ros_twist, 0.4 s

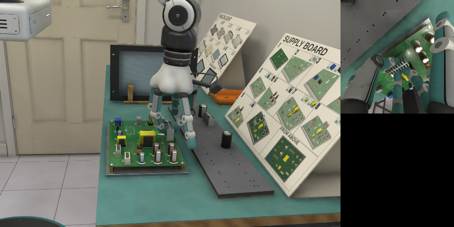R 496 -220 66, -5 -1 -100, -100 0 5, 12, tips 0 -14 146, 100 -32 140, 8 12 146, -8 12 146, -96 -31 142. Base. Camera 366 -926 376, 17 92 -36, 99 -16 7

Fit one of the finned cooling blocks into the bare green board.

twist: {linear: {x: -0.004, y: 0.001, z: -0.009}, angular: {x: 0.00, y: 0.00, z: 0.00}}
gripper: {position: 0.000}
thumb: {thumb_x: 0.000, thumb_y: 0.000, thumb_z: 0.000}
index: {index_x: 0.000, index_y: 0.000, index_z: 0.000}
middle: {middle_x: 0.003, middle_y: 0.000, middle_z: 0.000}
ring: {ring_x: -0.003, ring_y: -0.002, ring_z: 0.000}
little: {little_x: 0.010, little_y: 0.004, little_z: 0.004}
cmd_vel: {linear: {x: 0.000, y: 0.000}, angular: {z: 0.000}}
